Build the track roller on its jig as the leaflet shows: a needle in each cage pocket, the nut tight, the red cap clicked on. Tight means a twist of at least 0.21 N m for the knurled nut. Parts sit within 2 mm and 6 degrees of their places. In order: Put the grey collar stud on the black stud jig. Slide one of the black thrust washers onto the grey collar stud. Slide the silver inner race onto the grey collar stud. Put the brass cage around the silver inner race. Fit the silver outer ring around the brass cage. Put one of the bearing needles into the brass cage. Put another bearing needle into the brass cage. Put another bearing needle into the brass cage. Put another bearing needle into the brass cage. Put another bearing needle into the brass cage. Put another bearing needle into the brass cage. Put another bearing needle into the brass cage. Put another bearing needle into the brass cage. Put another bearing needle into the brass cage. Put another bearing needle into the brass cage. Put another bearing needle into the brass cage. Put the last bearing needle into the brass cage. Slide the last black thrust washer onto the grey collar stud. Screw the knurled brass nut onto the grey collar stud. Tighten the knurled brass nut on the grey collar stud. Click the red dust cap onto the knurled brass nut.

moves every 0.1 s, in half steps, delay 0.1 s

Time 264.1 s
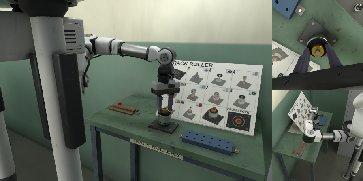C516 R533580436500600500409500458039e448512467

R500500500500468500500
hold
hold
hold
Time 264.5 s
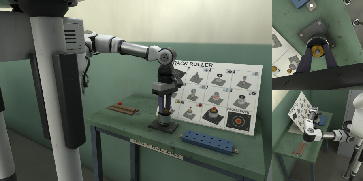C516 R533580436500600500422500437029e448509466

R500500500500508500500
R500500500500550500500
R500500500500596500500
R500500500500620500500e501534508
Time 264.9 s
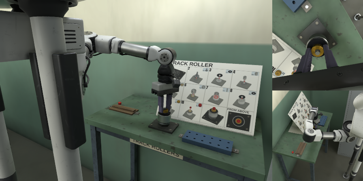C516 R533580436500600500415500448029e448510466

R500500500500624500500
R500500500503626500500
R500500500503628500500e502532507
R500500500502626501500
